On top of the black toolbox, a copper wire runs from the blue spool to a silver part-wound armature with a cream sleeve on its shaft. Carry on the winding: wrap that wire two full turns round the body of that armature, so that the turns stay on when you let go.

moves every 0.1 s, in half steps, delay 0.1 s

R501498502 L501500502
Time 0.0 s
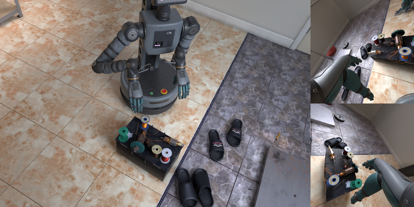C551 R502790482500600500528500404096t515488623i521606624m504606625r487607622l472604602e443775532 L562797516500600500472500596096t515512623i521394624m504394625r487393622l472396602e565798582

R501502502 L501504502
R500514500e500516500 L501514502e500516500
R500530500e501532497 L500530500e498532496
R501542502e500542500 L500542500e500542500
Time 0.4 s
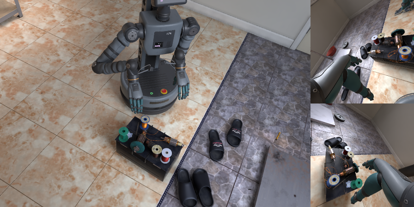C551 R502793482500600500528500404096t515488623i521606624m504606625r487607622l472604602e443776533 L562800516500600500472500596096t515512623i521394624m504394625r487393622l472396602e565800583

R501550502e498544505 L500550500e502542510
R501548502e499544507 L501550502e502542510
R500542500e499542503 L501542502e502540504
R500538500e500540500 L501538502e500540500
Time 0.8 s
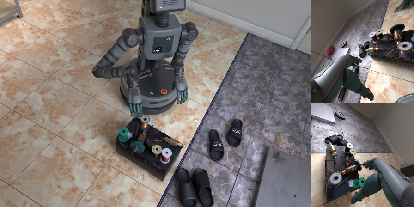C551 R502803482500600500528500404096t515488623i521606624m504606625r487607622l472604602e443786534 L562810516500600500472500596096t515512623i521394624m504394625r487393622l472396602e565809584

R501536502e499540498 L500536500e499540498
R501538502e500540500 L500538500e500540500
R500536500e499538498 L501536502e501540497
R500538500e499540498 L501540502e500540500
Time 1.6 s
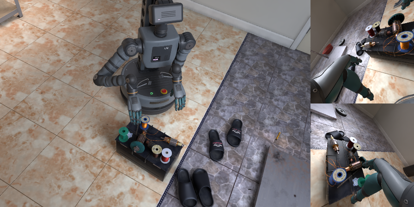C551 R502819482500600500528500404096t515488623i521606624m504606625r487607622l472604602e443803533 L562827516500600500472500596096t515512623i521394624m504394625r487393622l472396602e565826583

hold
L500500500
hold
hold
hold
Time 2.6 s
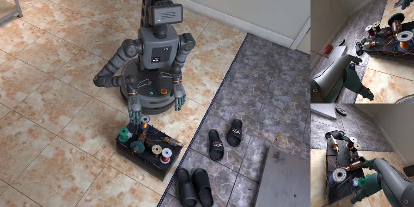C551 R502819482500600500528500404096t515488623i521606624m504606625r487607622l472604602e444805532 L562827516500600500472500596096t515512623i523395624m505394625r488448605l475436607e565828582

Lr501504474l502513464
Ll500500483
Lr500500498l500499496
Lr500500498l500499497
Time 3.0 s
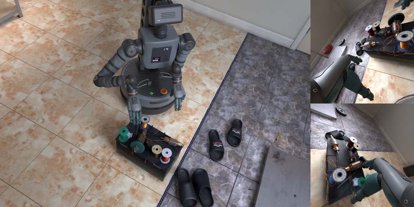C551 R502819482500600500528500404096t515488623i521606624m504606625r487607622l472604602e444805532 L562827516500600500472500596096t515512623i523394624m506394625r490460568l478462562e565828582

Ri501500500r500492501l500499501
Ri502500500m501500500r500462496l502480507
Rm502500500r502437471l505448498
Rm502500500r502448450l507438471
Ri501500500r502475452l505460452
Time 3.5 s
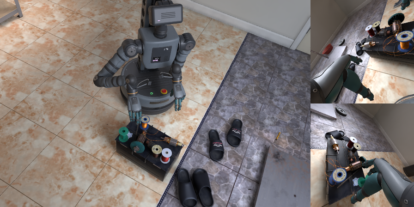C551 R502819482500600500528500404096t515488623i523605624m505606625r488565615l474579609e444805532 L562827516500600500472500596096t515512623i523394624m506394625r490460566l478461560e565828582

Rr501496474l502487464
Rl500500483
Rl500501496
Rr500500499l500501497 L502500490499504503500t500495501i500509501m500506500e509500491
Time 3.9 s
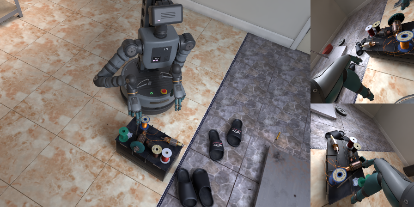C551 R502819482500600500528500404096t515488623i524605624m506606625r490540568l478538563e444805532 L562827516500600500472500596096t515512623i523394624m506394625r490460566l478461560e565828582

L506502471500508509500t500489501i500514501m500511500e523500474
Rr500500499 L509504445501516515500t500489501i501514500m500512500e541498452
L511506422501522521500t500487500i501511500m500512500e563492437
L513506410500526524500t500488500i500510500m500512500e577486433
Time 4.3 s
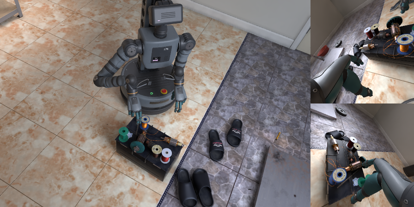C551 R502819482500600500528500404096t515488623i524605624m506606625r490540567l478539560e444805532 L563827510494600501478498598081t515502624i523408625m506404625r490460566l478461560e570828576

L515506406499526527500t500488500i500506500m500511500e581478437
L514506405499526527500t500494500i500504500m500505500e581470442
L514508405499526527500t499500500i500501500m501500500e577460443
L514512407498526528500t500492500i499506500m500504500r500500499l501500499e569454445
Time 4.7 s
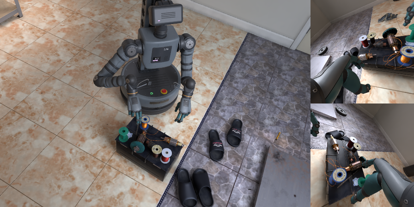C551 R502820482500600500528500404096t515488623i524605624m506606625r490540566l478539560e444805532 L565829489476597505499495600057t515489624i524417625m506417625r490460566l478461560e587822562

L513518410498526528500t500499500i500501500m500502500r500499500l501500500e558448446
L513522416499522525500t501492500i500504500m500505500l501500499e536448445
L513524430499518521500t500502500i500498500m500499500r500500501l500500501e515452448
L511526439499516516500i500498500m500499500e502452448
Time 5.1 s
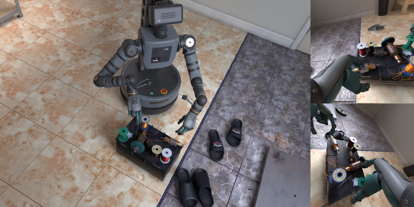C551 R502819482500600500528500404096t515488623i524605624m506606625r490540566l478539560e443805532 L568832470459590512519496598050t515485624i524421625m506419625r490459566l479461559e599811549

L509526445498514514500e489450445
L506524453499512512500e480450448
L503522461498510510500
L501514475498506505500
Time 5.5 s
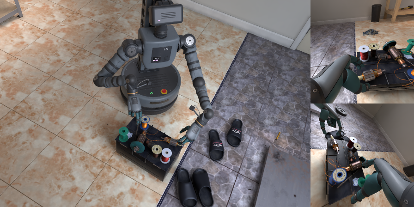C551 R502820482500600500528500404096t515488623i524605624m506606625r490540566l478539560e443805533 L570837458450585517531498595053t515487624i524419625m506419625r490460566l479461560e598800537

hold
hold
hold
hold
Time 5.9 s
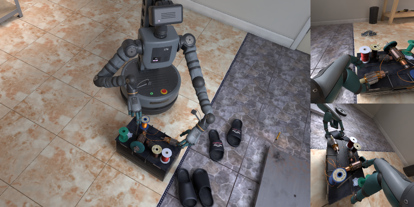C551 R502819482500600500528500404096t515488623i524605624m506606625r490540566l478539560e443805532 L570839454448584518533500594053t515487624i524419625m506419625r490460566l479461560e596795532

hold
hold
L502500504
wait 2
L496500502
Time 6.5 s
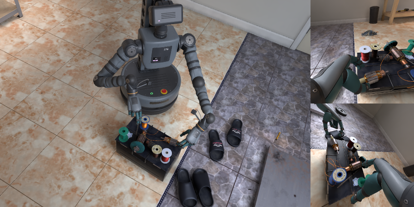C551 R502819482500600500528500404096t515488623i524605624m506606625r490540566l478539560e443805532 L570839455449584518533500594053t515487624i524419625m506419625r490460566l479461560e596795533

L493512503
L487524506
L486530509
L486532507
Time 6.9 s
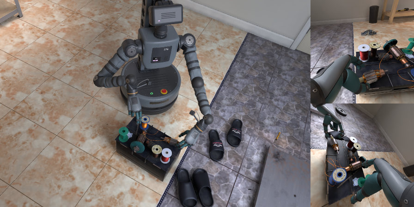C551 R502820482500600500528500404096t515488623i524605624m506606625r490540566l478539560e443805532 L568843455449584518533500594053t515487624i524419625m506419625r490460566l479461560e595796533

L486532507
L486530507
L488524508
L492516506
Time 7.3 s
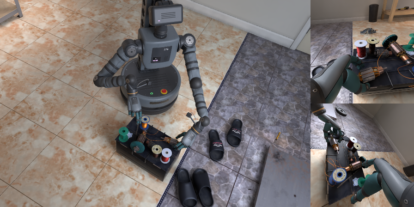C551 R502819482500600500528500404096t515488623i524605624m506606625r490540566l478539560e443805532 L565850456449584518533500594053t515487624i524419625m506419625r490460566l479461560e592798533

hold
hold
Lt500497500i500503500m500503500
Lt500495500i500505500m500505500
Lt500495500i500505500m500505500
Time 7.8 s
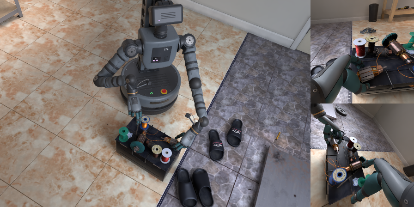C551 R502819482500600500528500404096t515488623i524605624m506606625r490540566l478539560e443805532 L564852457449584518533500594053t515487624i524419625m506419625r490460566l479461560e592799534

Lt500496500i500505500m500505500
Lt500496500i500505500m500505500
Lt500496500i500505500m500505500
Lt500496500i500499500m500505500
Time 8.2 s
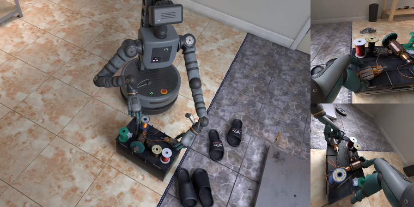C551 R502820482500600500528500404096t515488623i524605624m506606625r490540566l478539560e443805532 L564852457449584518533500594041t515481624i524425625m506426625r490460566l479461560e592799534

L499500503t500495499i500503499m500503499r500500499l500500499
Lt501482496i499510498m500508497r500500497l500500497
Lt502471491i498516496m500513495l501500497
Lt503468490i498517496m499514495r500500497l501499497
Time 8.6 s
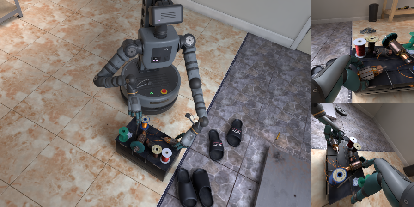C551 R502819482500600500528500404096t515488623i524605624m506606625r490540566l478539560e443805532 L564852457449584518533500594037t515479624i524426625m506428625r490460565l478461559e592799534

Lt503468490i498518496m499516495r500500497l501499497
L500498500r500500497
Lr500500497l500500498
Lt503468489r500500497l500500498
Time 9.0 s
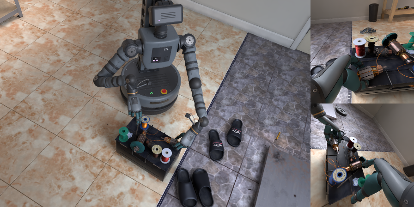C551 R502819482500600500528500404096t515488623i524605624m506606625r490540566l478539560e443805532 L564852457449584518533500594035t515478624i523427625m506429625r490460561l479460555e591799534

hold
Lr500499498l500499498
L501496502
L502488504
L502476504r500499499l500499499
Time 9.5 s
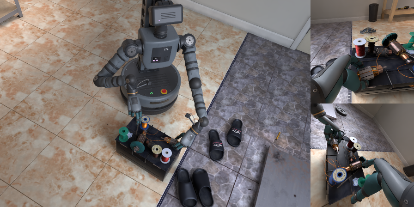C551 R502820482500600500528500404096t515488623i524605624m506606625r490540566l478539560e443805532 L564852457449584518533500594035t515478624i523427625m506429625r490459558l478459552e591799534

L503462505
L501452506
L502456508r499499499
L503466505
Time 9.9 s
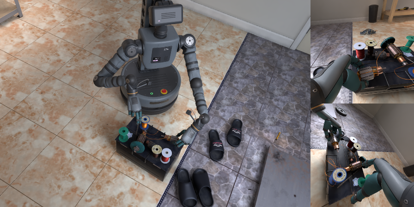C551 R502819482500600500528500404096t515488623i524605624m506606625r490540566l478539560e443805532 L564844458449584518533500594035t514478624i523427625m505429625r490458557l478458551e594802537

L502480504
hold
hold
hold
hold
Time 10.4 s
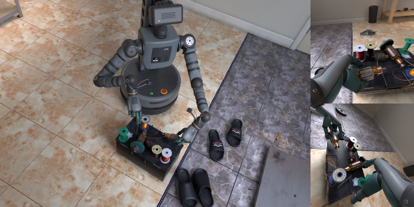C551 R502819482500600500528500404096t515488623i524605624m506606625r490540566l478539560e443805532 L565841459449584518533500594035t514478624i523427625m505429625r490458556l478458551e595802538

hold
L499494498
hold
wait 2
R501488502t500505501i500491501m500494500 L504482503
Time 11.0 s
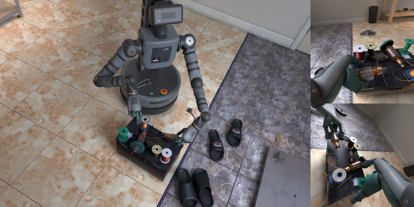C551 R502820482500600500528500404096t515488623i524605624m506606625r490540566l478539560e443805532 L565841458449584518533500594035t514478624i523427625m505429625r490458556l478458551e595802537

R501474502t500511501i500486501m500489500 L509464505
R501458502502502499500t500511501i500487500m500488500e499478470 L517446508499498498500
R502450499503504496500t500513500i500489500m500488500e495464462 L523436511499496498500
R502448499505506496500t500512500i500488500m500488500e495458461 L525434515499494498500
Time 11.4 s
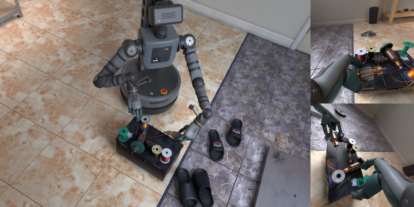C551 R502813482501600501527501404079t515499624i524590625m506594625r490540566l478539560e444802529 L567833459450585517532500595035t514478624i523427625m505429625r490458556l478458551e597802538

R504450500506508495500t500512500i500487500m500488500e499462461 L527434516500494496500
R506452499506510493500t500512500i500489500m500488500e504464463 L532436516500494496500
R510454498507510492500t500511500i500495500m500490500e506466466 L534436515500494496500
R514458498508512489500t500503500i500497500m500495500e509466467 L535438517500494496500
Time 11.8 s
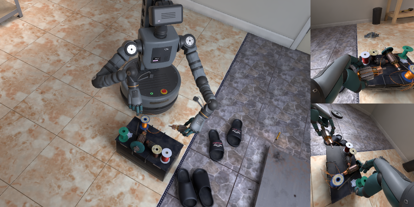C551 R503802482506600505521504402049t515514624i524576625m506579625r490540566l478539560e443794520 L573819463452586514527499596035t514478624i523427625m505429625r490458556l478458551e603801540

R516460497508512489500t500502500i500499500m500497500e511468468 L537438518500492496500
R519462498508514489500t500502500i500498500m500498500e514470469 L539442521500492496500
R522464496510514489500t501513498i499493499m500493498r500501498l501500498e517470470 L541442521499492494500
R525468497510516489500t500502500i500499500m500499500r500501500l501500500e518472472 L541444521499492494500
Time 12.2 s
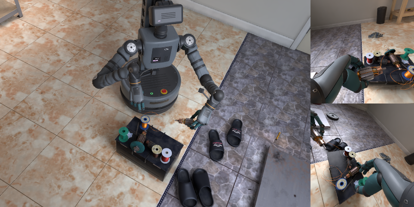C551 R508793481516598512510510401037t515521624i523572625m506573625r490540566l478539559e447785512 L583805467455589511520498598035t514478624i523427625m505429625r490458556l478458551e611796542

R527472496510516489500i500502500e521474474 L543444521499490494500
R531474494512516488500m500503501r500500501l500500501e517474476 L544446523499490494500
R535478494511518486500e520476477 L547448524499492494500
R539482495511518486500t500499500e523480478 L547450524499492494500
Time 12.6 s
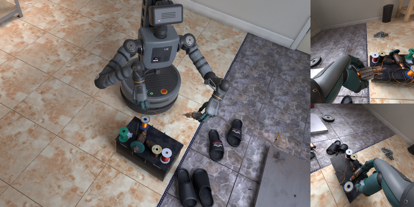C551 R514788480525595517500518402039t515520624i523574625m506574625r490541566l479539560e450780507 L591796471459591507514498599035t514478624i523427625m505429625r490458556l478458551e615793543

R539484495511518486500e524482480 L547452524498490492500
R533490495509514487500e520486486 L538462520499492494500t505468489m500515494r500499499
R525494497506510490500e514490491 L527472514500494496500
R514498498505506496500e506494495 L513486509
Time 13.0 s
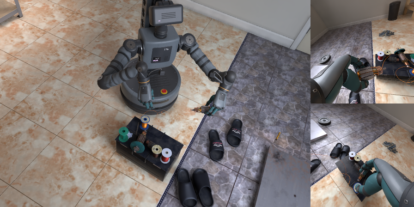C551 R523785479536591521491526404040t515520624i523574625m506574625r490541566l479539560e455776503 L600787476463593504507498600035t515478624i523427625m506430625r490457556l478458551e620788545

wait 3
R498498501
hold
R498498501
hold
R498498501
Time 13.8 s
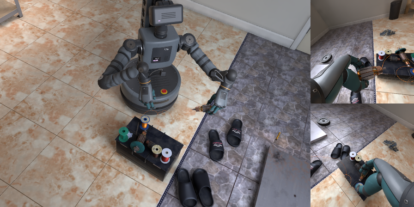C551 R524785479537590522489528404040t515520624i523574625m506574625r490541566l479539560e456775503 L601786477464593504507498600035t515478624i523427625m506430625r490457556l478458551e621787546

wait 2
R509498500503504496500 L510490506499498498500
R521498499506508493500e510496493 L519480513499494498500
R533500495506512490500e514488491 L533470518500492496500e525478515
R541500494509516487500e519486489 L542466522499492494500e535466523
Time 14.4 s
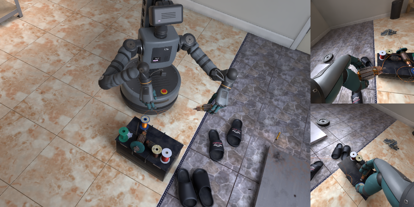C551 R526784479540589523487530405040t515520624i523574625m506574625r490541566l479539560e457774502 L604785478465594503504498600035t515478624i523427625m506430625r490457556l478458551e622787546

R548500495513518485500e524486486 L547466524498490492500e535466528
R552500493513518485500e526486485 L547468524498490492500e532468531
R554502492511520486500e529488486 L548470526498488492500e529472528
R554500492511518486500e533496486 L549474528498488492500
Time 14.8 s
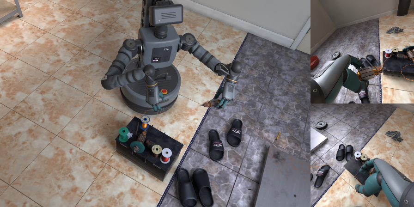C551 R537784477552582524479540411040t515520624i523574625m506574625r490541566l479539560e461771499 L613778483471596500497499600035t515478624i523427625m506430625r490457556l478458551e630779553

R554500492511518486500 L550480527500490491500
R549500492511516486500 L549486528500490491500
R538502495508512489500 L540490523499490494500
R521500499504508494500 L527492516500492496500t502468489m500514495
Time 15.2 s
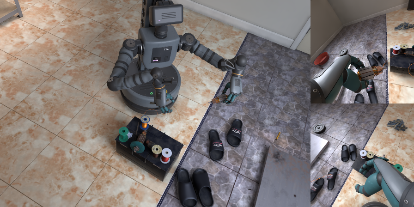C551 R549784475563574524472550418040t515520624i523574625m506574625r490541566l479539560e470771497 L625775489477597498489500599035t515478624i523427625m506430625r490457556l478458551e634776559

L515494508
hold
R498500501500500500500
hold
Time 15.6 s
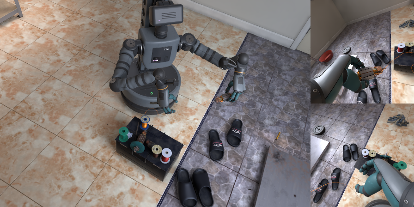C551 R552784475566572523470552420040t515520624i523574625m506574625r490541566l479539560e472771496 L629774491479598497485500599035t515478624i523427625m506430625r490457556l478458551e636776561

hold
hold
L498496501
hold
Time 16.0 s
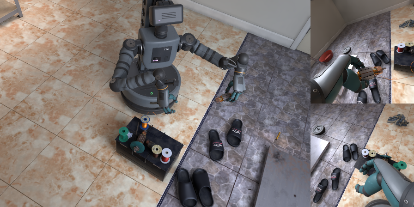C551 R552784475566572523470553420040t515520624i523574625m506574625r490541566l479539560e472771496 L629774491479598497485500599035t515478624i523427625m506430625r490457556l478458551e635776561

hold
hold
hold
hold
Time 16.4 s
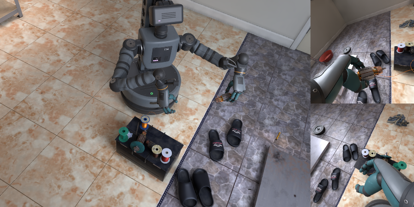C551 R552784475566572523470553420040t515520624i523574625m506574625r490541566l479539560e472771496 L629774491479598497485500599035t515478624i523427625m506430625r490457556l478458551e635776561

hold
hold
hold
hold
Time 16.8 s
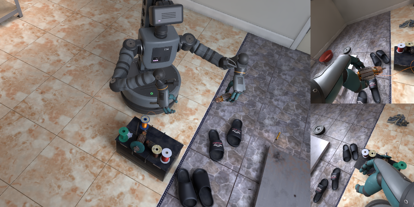C551 R552784475566572523470553420040t515520624i523574625m506574625r490541566l479539560e472771496 L629774491479598497485500599035t515478624i523427625m506430625r490457556l478458551e635776561

hold
hold
hold
hold
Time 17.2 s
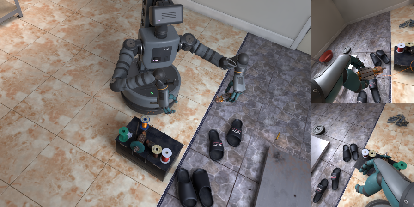C551 R552784475566572523470552420040t515520624i523574625m506574625r490541566l479539560e472771496 L629774491479598497485500599035t515478624i523427625m506430625r490457556l478458551e635776561

hold
hold
hold
hold
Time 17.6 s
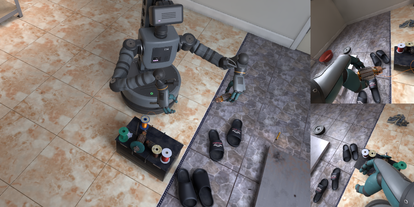C551 R552784475566572523470553420040t515520624i523574625m506574625r490541566l479539560e472771496 L629774491479598497485500599035t515478624i523427625m506430625r490457556l478458551e635776561

hold
hold
R499504507499496494500t500505500i500496500m500495500
R500508513498494486500
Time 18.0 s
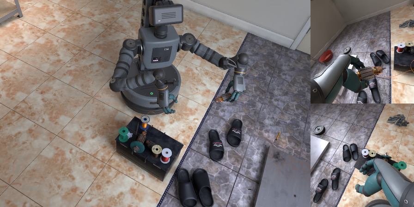C551 R552784475566572523470553420040t515520624i523574625m506574625r490541566l479539560e472771496 L629774491479598497485500599035t515478624i523427625m506430625r490457556l478458551e635776561

R499514521495492476500t500505500i500496500m500495500
R499520527493488472500t500501500i501500500m500499500
R501522530493486470500t501510498i500495499m500495498r500500499l500500499
R501520530494488468500t500501500i500498500m500499500r500499500l501500500
